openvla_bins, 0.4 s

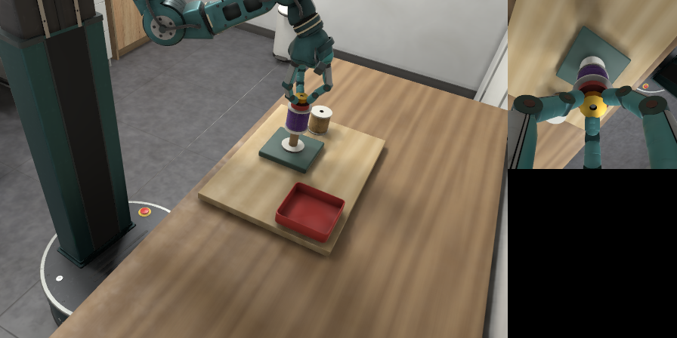R 113 -171 1022, -9 75 65, -91 -33 26, 24, tips 0 -19 150, 18 11 151, -18 10 151. Base. Camera 1520, 9 -75 -65

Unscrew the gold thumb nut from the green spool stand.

128 128 128 129 118 118 48 128 103 144 160 146 154 97 145 153 128 128 128
